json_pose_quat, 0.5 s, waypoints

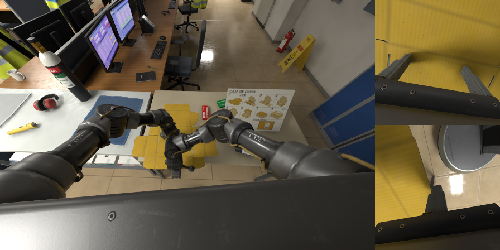R 305 40 9, 1 0 -100, -100 7 -1, 0. L 531 68 16, 21 -1 -98, -7 -100 0, 110. Base. Head -4 57. Camera 115 -5 813, 54 -4 -84, -8 -100 0
{"right": {"position": [0.305, 0.040, 0.009], "rotation": [0.002, -0.681, 0.732, -0.004], "gripper": 0.000}, "left": {"position": [0.531, 0.068, 0.016], "rotation": [0.004, 0.994, -0.034, 0.106], "gripper": 0.110}, "base": [0.000, 0.000, 0.000], "head": [-0.077, 1.000]}

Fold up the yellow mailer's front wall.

{"right": {"position": [0.316, 0.039, 0.015], "rotation": [0.001, -0.681, 0.732, -0.002]}, "left": {"position": [0.531, 0.068, 0.006], "rotation": [0.005, 0.994, -0.034, 0.105]}}
